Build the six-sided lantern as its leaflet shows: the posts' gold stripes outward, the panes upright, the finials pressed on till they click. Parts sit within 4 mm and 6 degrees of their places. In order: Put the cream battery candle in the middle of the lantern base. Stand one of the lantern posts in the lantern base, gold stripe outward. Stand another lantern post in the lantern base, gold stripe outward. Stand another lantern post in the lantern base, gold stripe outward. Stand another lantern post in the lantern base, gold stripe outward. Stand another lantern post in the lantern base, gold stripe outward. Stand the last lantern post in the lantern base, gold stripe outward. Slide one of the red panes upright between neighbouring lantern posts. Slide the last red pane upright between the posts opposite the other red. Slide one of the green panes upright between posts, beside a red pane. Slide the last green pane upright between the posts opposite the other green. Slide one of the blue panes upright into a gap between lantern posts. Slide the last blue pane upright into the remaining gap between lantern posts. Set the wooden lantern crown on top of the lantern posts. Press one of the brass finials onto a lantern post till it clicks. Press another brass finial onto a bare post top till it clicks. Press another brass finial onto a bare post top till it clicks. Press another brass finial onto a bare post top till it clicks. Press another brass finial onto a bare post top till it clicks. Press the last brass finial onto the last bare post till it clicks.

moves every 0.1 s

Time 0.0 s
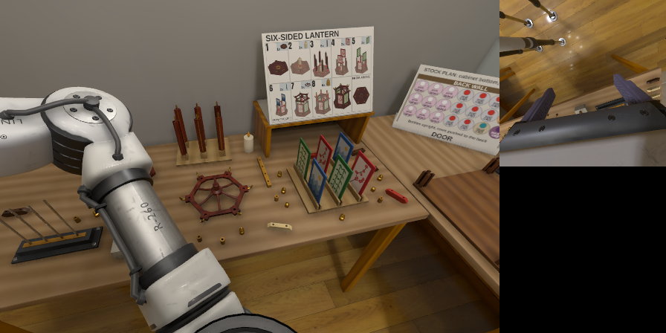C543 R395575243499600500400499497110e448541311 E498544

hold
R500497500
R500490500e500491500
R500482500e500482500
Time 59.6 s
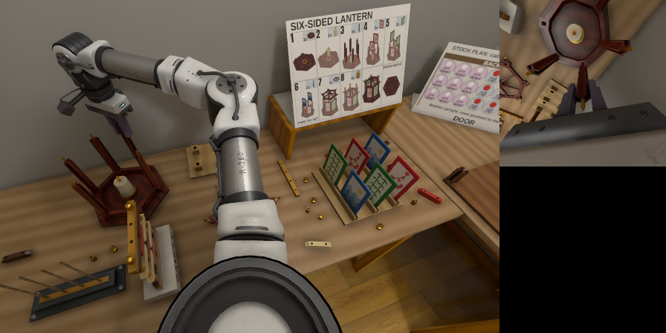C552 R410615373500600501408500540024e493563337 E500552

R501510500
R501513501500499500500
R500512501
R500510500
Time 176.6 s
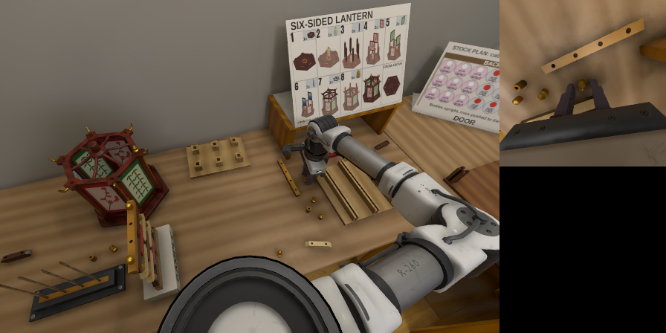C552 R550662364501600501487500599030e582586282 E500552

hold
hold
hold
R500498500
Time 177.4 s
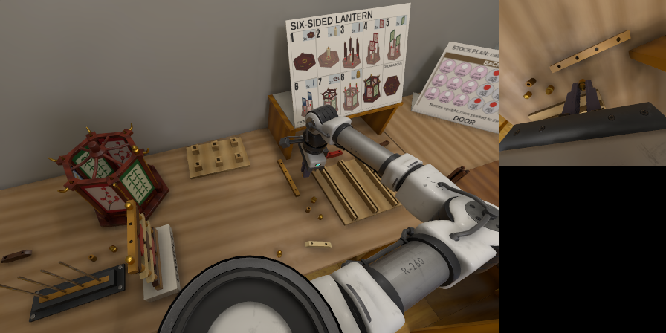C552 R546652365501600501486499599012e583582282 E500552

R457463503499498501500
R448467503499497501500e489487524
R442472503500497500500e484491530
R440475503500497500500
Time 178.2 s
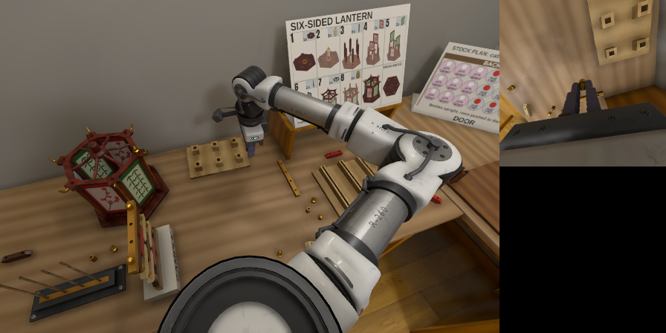C552 R499629368501600500478500598012e568571307 E500552

R440477504500497501500
R440477504500497500500
R440477504500497500500
R440477503500497500500
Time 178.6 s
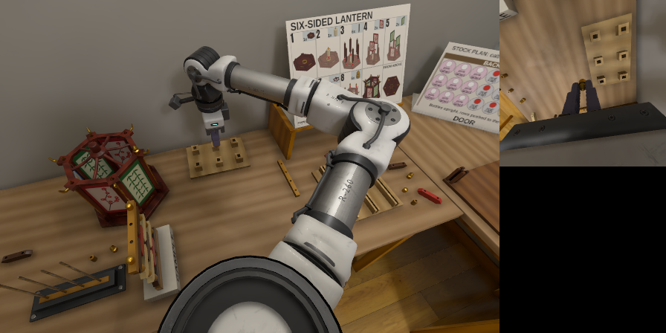C552 R473620369501600500474500597012e552566321 E500552

R440477503500497500500
R439477503500497500500e450491524
R439477503500497500500
R440477504500497501500
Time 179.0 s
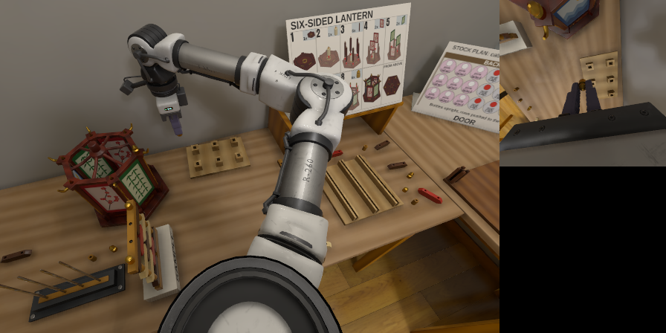C552 R448609371501600500470501595012e531561331 E500552

R440478504501497501500
R440479503501497500500
R441483503501497500500
R444488503500497500500
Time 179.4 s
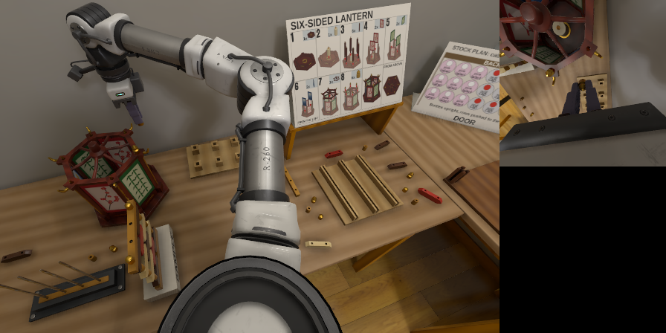C552 R423601373501600500465500594012e507556336 E500552

R455499503501497500500
R467510502
R482516502
R494515501500500501500
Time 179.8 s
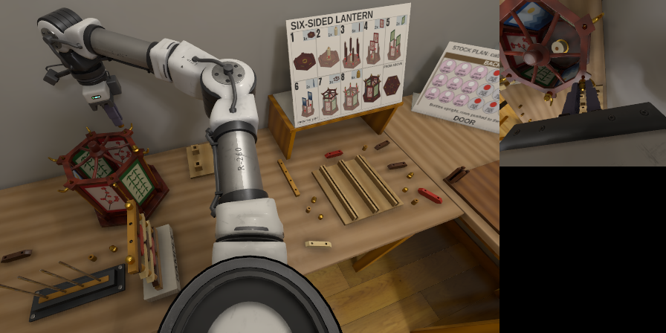C552 R410605373501600500463500593012e491557336 E500552

R500509501
R501504500
hold
hold
R500501500
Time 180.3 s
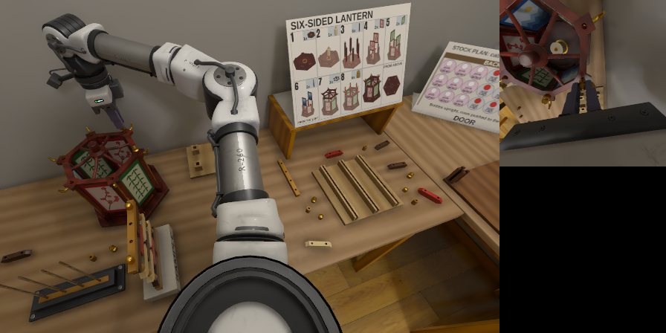C552 R411607373500600500463500593012e492558336 E500552

R500503500501500499500
R500505500
R500505499
R500507500
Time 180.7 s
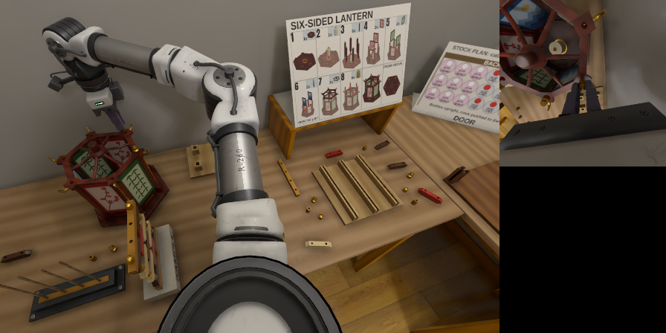C552 R411608373501600501464499593012e492559336 E500552

R500508500
R500509500
R500510500
R501511500
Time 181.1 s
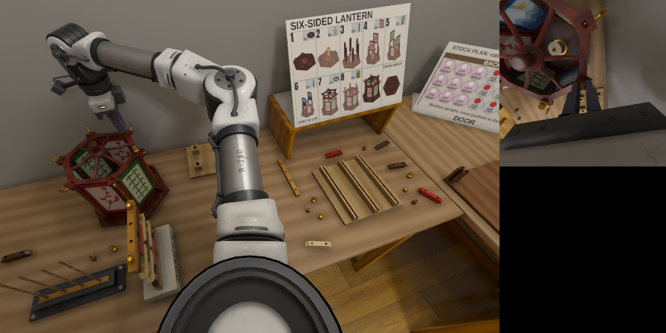C552 R410611374501600502463499593012e492560337 E500552

R501514500
hold
R500511501
R500507501
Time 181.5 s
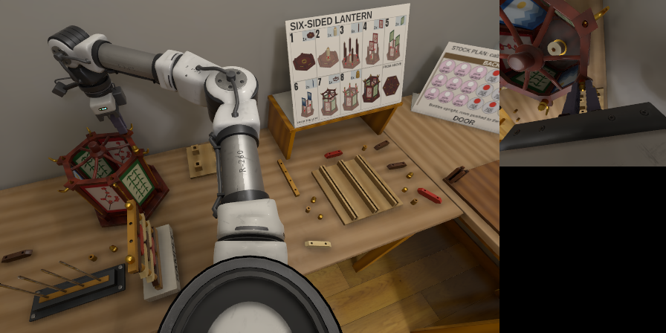C552 R410611374500600502463498593012e492561337 E500552

R500503501
R500499500
R500496500
hold
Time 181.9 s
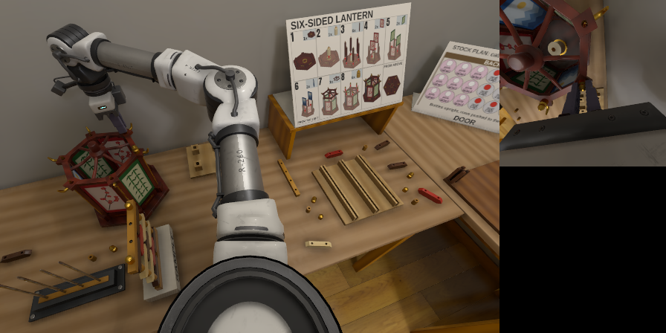C552 R411611373501600501463499593012e492560337 E500552

R500497500
hold
hold
R500502500
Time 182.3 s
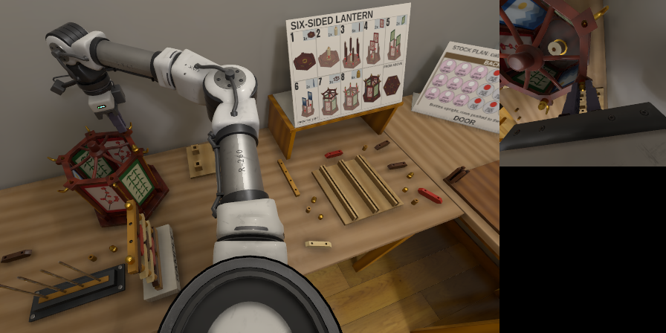C552 R410610373501600501463499593012e492560337 E500552

R500504500
R500504500
hold
hold
R500502500500500500518
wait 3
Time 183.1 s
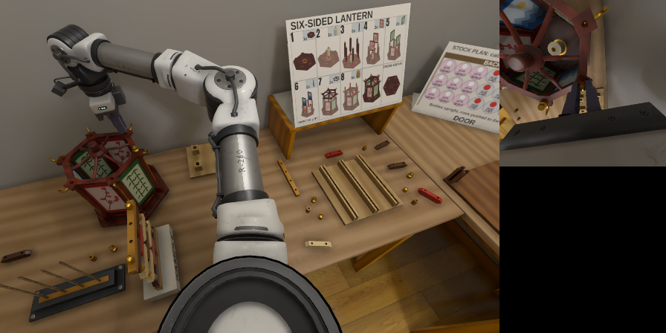C552 R410611373501600501463499593012e492560337 E500552

hold
hold
hold
hold
R500494500
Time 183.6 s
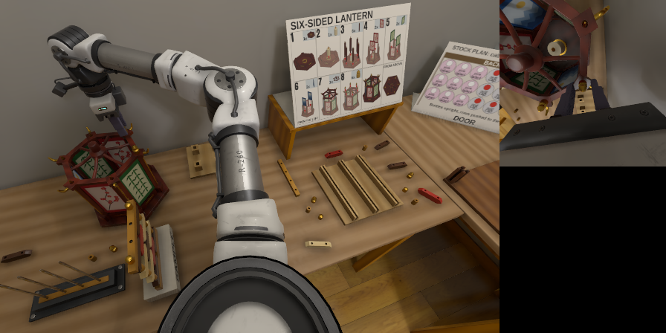C552 R410612373501600501463499593030e492561337 E500552

R500483500
R511476498
R531478494
R549488491499500500500
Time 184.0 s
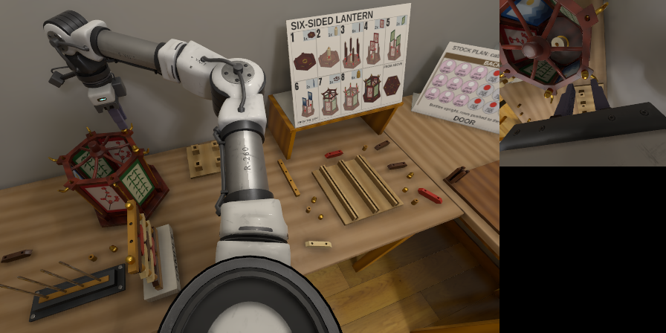C552 R416604372501600502463499593030e498556336 E500552

R558501490
R561512488e565509493
R562518488e564512489
R562519488499499500500e561513485
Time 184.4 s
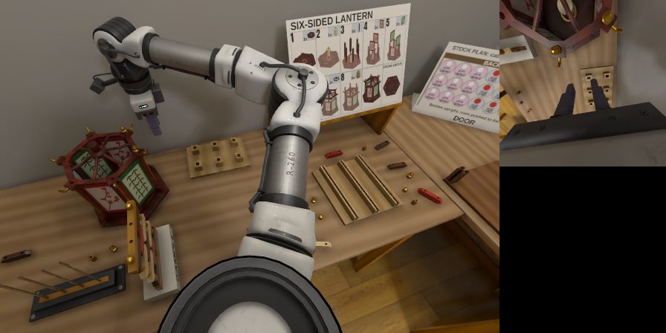C552 R441607367501600502463499593030e524559333 E500552

R562519488
R562519488
R562520487
R562520488
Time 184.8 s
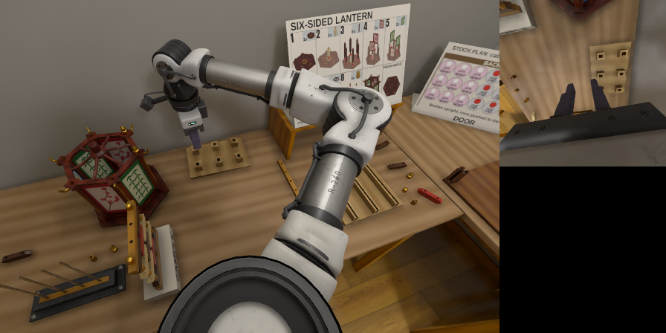C552 R467615362500600501463499593030e548564323 E500552

R562520488
R561519488499500500500
R561519488
R561519488e538514457
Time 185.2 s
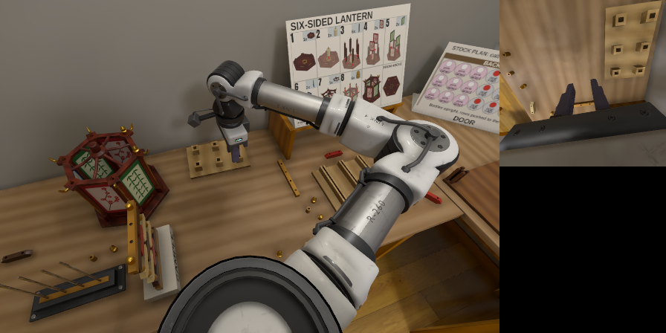C552 R493624357500600501462499593030e568568307 E500552

R561519488
R561519488
R561519488
R561520489500499500500
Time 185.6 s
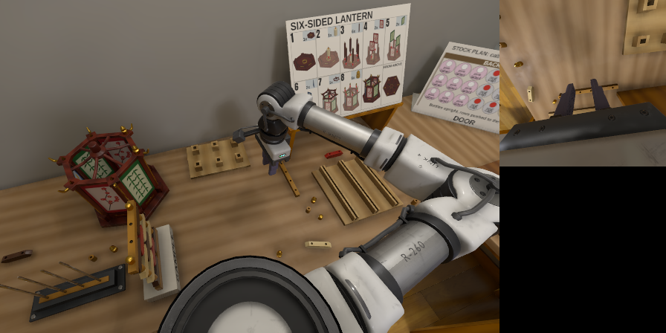C552 R518632351500600501462500593030e581573287 E500552

R561521489
R559522489e515511456
R555524489e511512461
R546526491e507513469
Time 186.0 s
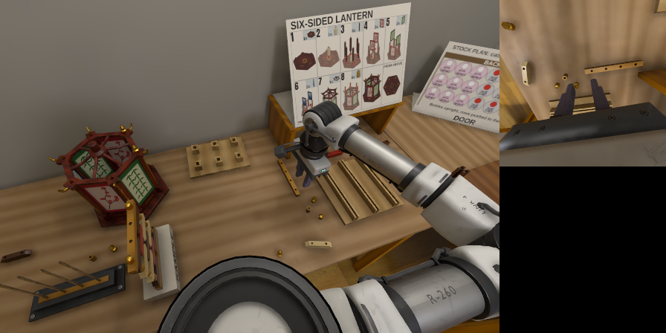C552 R543640346500600500462500592030e588577268 E500552

R535526493
R522524496
R511520498
R504513499
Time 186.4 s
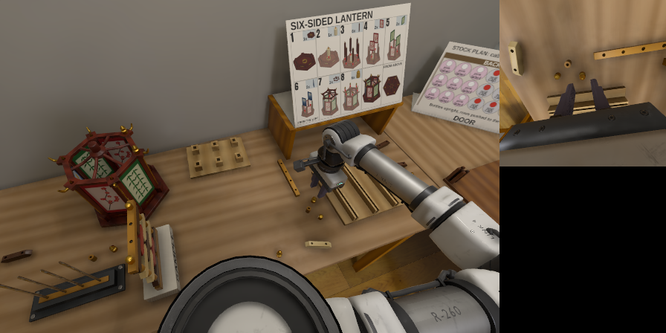C552 R554651344500600500462500592030e588582262 E500552

hold
hold
hold
R499507500
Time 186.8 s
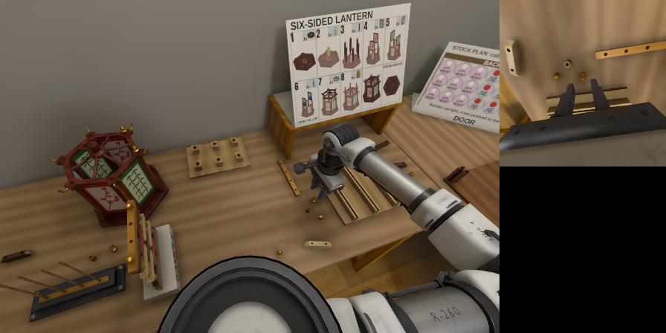C552 R554652344501600500462500592030e588583262 E500552

R499514500
R499519501
R500519501
R500516500
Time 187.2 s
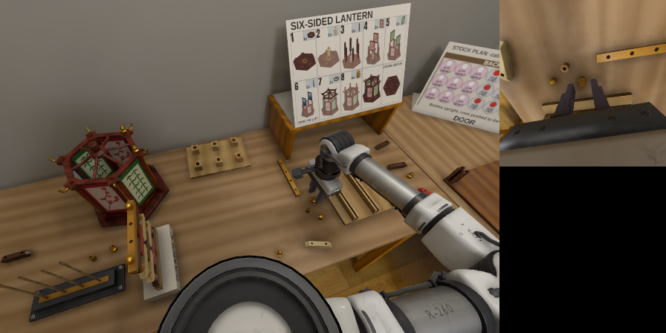C552 R554659344500600500462500592030e588586262 E500552

R500511500
R500506500
R500502500
hold
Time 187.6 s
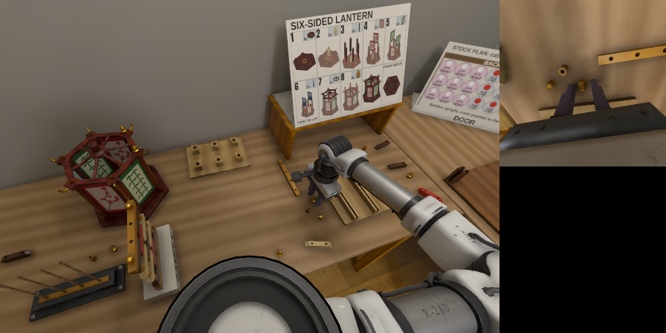C552 R554662344500600500462500592030e588587263 E500552

hold
R500500500500500500470
hold
hold
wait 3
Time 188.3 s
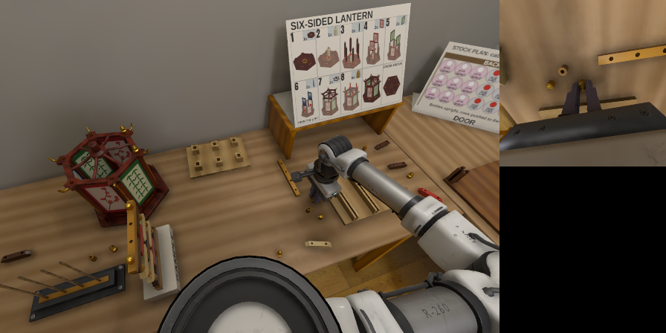C552 R554662344500600500462500592012e588587263 E500552

hold
hold
R500494500
R500484500
R500469500e502487498
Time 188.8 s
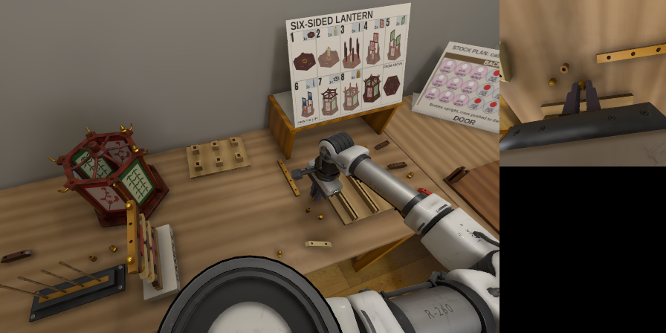C552 R554658344501600500462500592012e588586262 E500552

R501454500e503479497
R498443501500499500500e503474498
R493438501500498500500
R483438503500496500500
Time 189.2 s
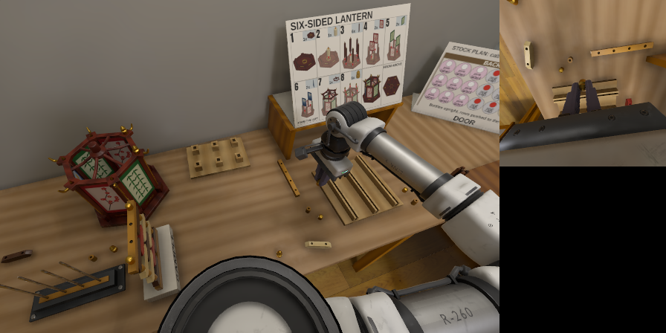C552 R552634345501600501460499592012e589576262 E500552

R471442505499493500500
R459452507499489500500
R448463508499486500500
R441474509500484501500
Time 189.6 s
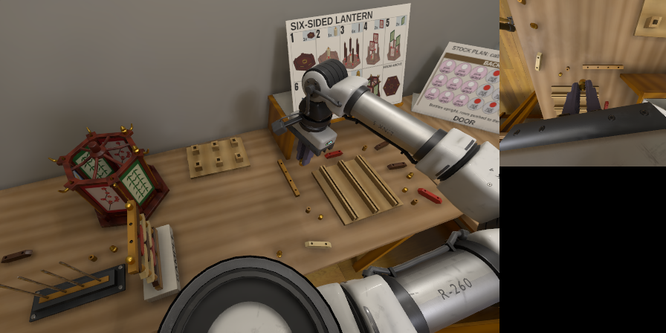C552 R533615348501600500445500584012e586564273 E500552

R436483509500483501500
R435490509500482500500
R434492510500482500500
R434492510500483501500
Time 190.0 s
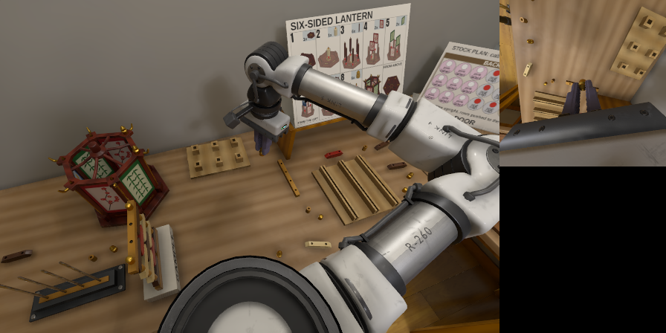C552 R506610352501600500425501567012e577560293 E500552

R434492509500483501500
R435492509500483500500
R435492510500482500500
R435492510500482501500
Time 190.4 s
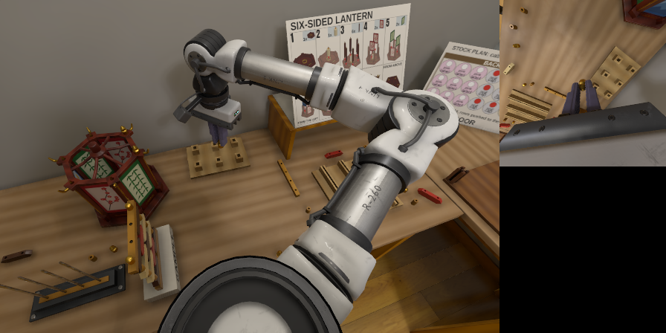C552 R478607356501600500411501545012e560557313 E500552

R434492510500483501500
R434492510500483500500
R434492509501482500500
R435492509501482501500
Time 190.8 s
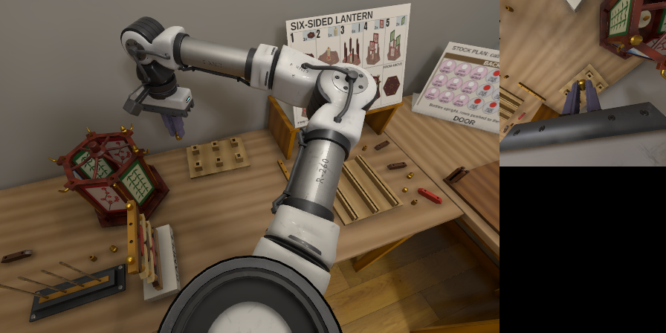C552 R450603360501600500402501521012e537555328 E500552

R435492510500483501500
R435492510500483501500
R435493510501483500500
R435493511501483500500
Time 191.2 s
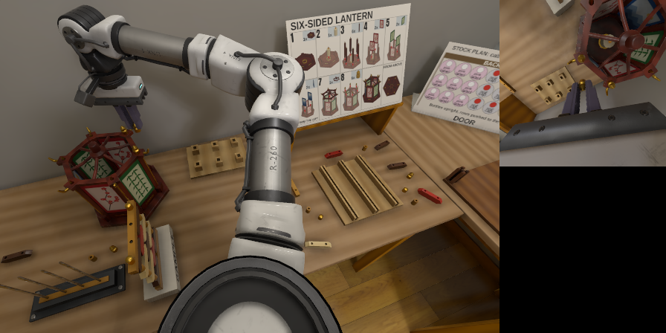C552 R423600365501600499400501496012e510554335 E500552

R435493511501482501500
R436495511501482501500
R438499510501483501500
R446506509501486500500
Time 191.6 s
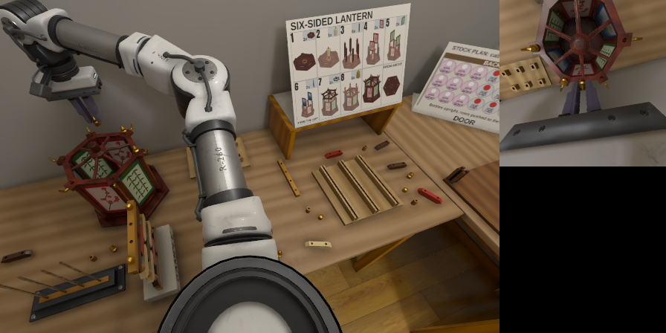C552 R396599369500600499404500471012e481555334 E500552

R459515507501489500500
R475519505501493501500
R490519504
R499514503
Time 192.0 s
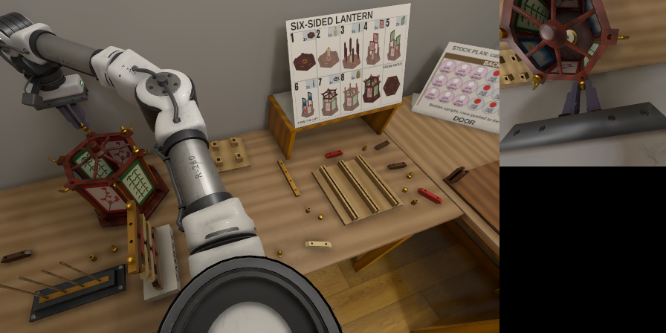C552 R387606371500600500407500463012e467558330 E500552

R501507501
hold
hold
hold
R501501501500500499500
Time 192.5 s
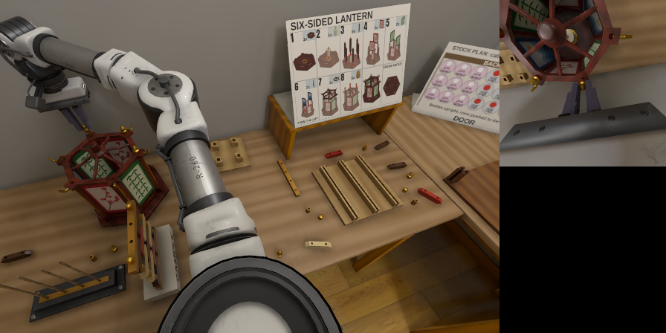C552 R387607371500600500407500463012e467559331 E500552

R501503500501500498500
R500505500
R500506500
R500507500
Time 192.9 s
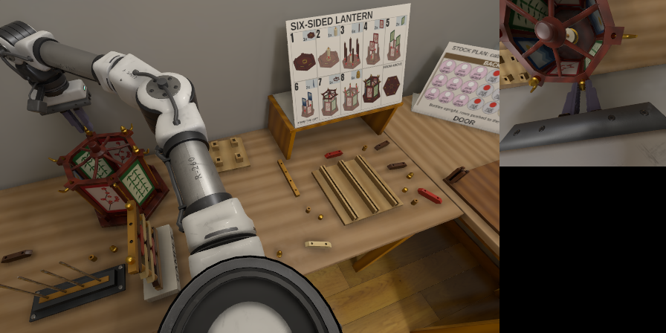C552 R387609371501600501407502463012e466560331 E500552

R500508500
R500509500
R500510500
R501511500
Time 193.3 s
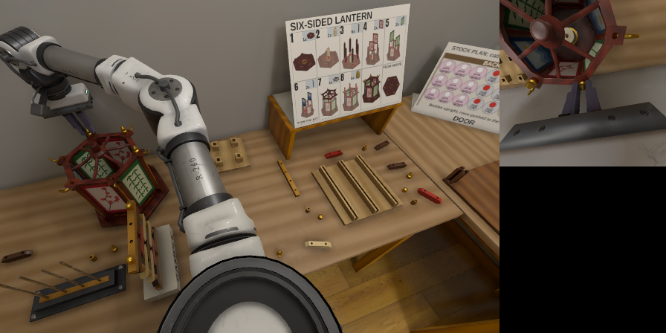C552 R387611371501600501407501463012e467561331 E500552

R500514500
R500513500
R500511500
R500507501
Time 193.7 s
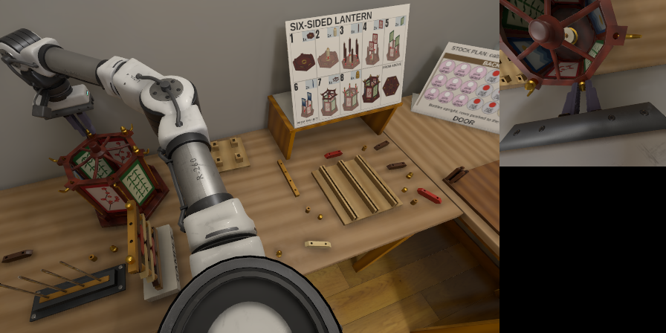C552 R387612371501600501407501464012e467562332 E500552

R500503501
R500499500
R500496500
hold
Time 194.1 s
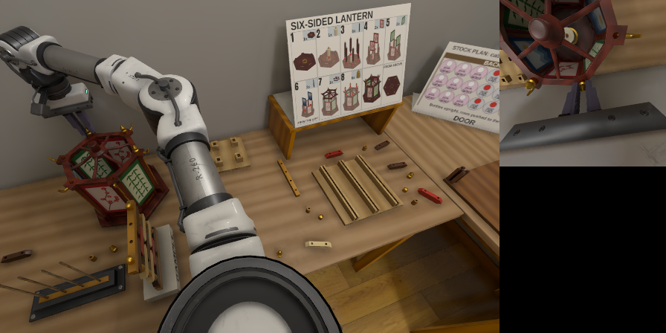C552 R387611371501600501407501463012e467561331 E500552

hold
hold
R500502500
R500504500
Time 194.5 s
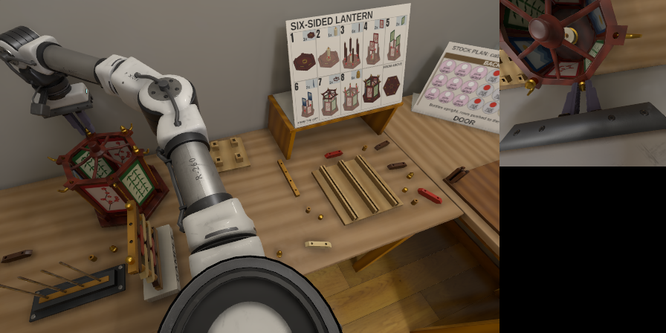C552 R387611371501600501407501463012e467561331 E500552

R501504500
hold
R500502500
hold
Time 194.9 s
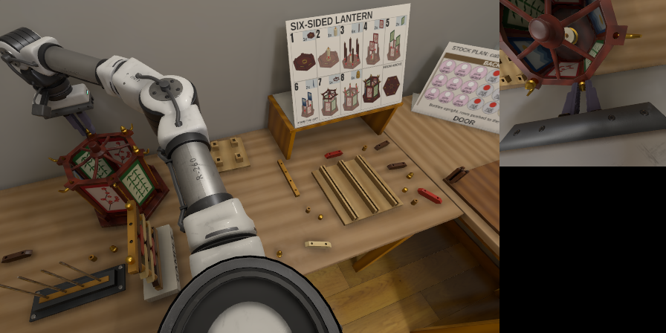C552 R387612371501600501407501463012e467561331 E500552

R500502500500500500518
hold
hold
hold
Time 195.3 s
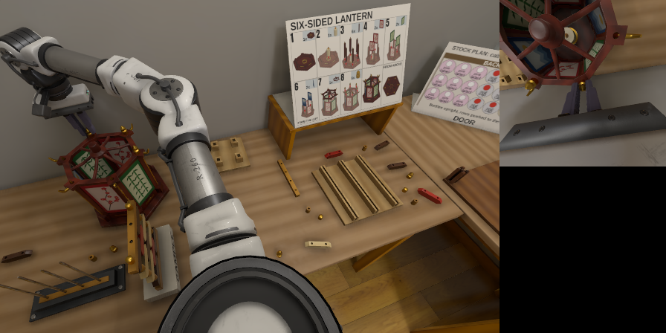C552 R387612371501600501407501464020e467561331 E500552

hold
hold
R500498499
R500489499
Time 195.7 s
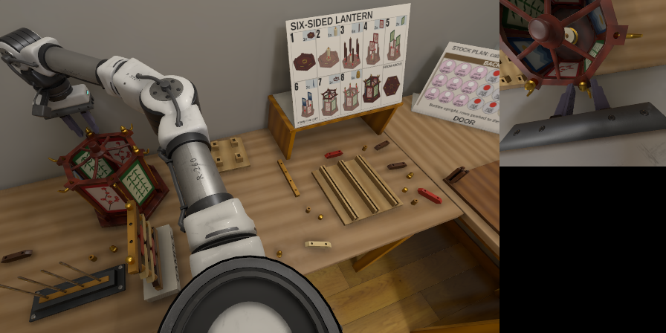C552 R387611371501600501407501463030e467561331 E500552

R503479500500501500500
R519472500500507500500
R538473499500515500500
R554483499500521500500
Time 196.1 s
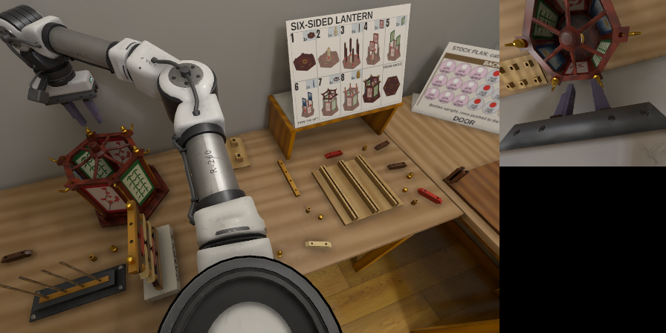C552 R397601370501600501403501477030e475556333 E500552

R562495498500523500500
R565503498499525500500
R565505498499525500500
R565506498499525500500
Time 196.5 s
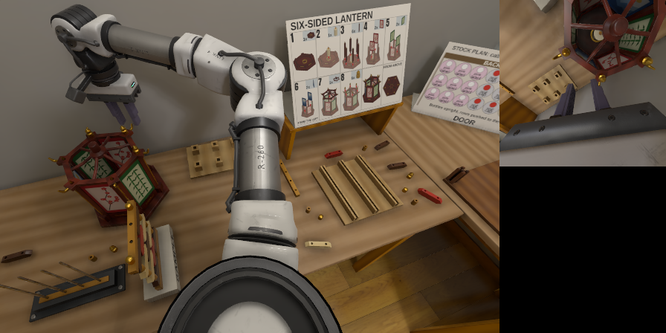C552 R424602369501600501401501512030e503554336 E500552

R565507498499525500500e563504493
R565507497499526500500e561505489
R566508497500526500500
R566508498500525500500
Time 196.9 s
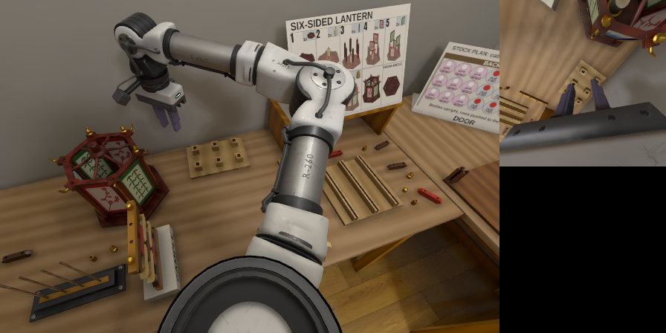C552 R452605368501600501412500547030e530555331 E500552

R565507498499525500500
R564507498499525500500
R564507498500525500500
R565507498500525499500
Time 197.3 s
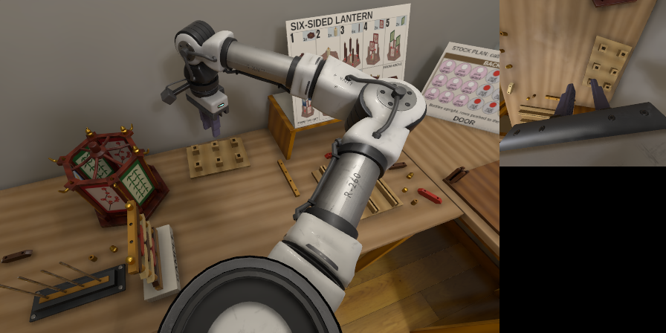C552 R479608367500600501435499576030e552556319 E500552

R565507497499524499500
R564507498499524500500
R564507498500525500500
R564507498500525500500
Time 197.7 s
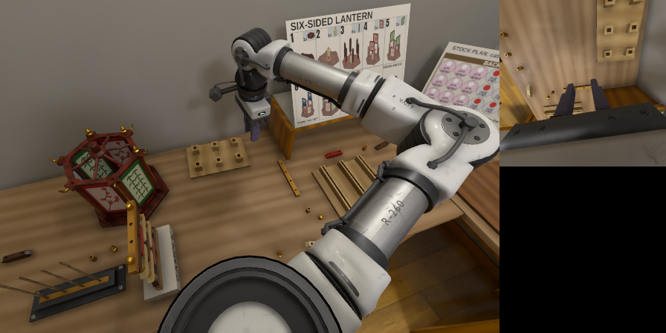C552 R506611365500600501466500594030e568557304 E500552

R564507498500525500500
R565507498500525499500
R565507498500524499500
R564507498500524500500
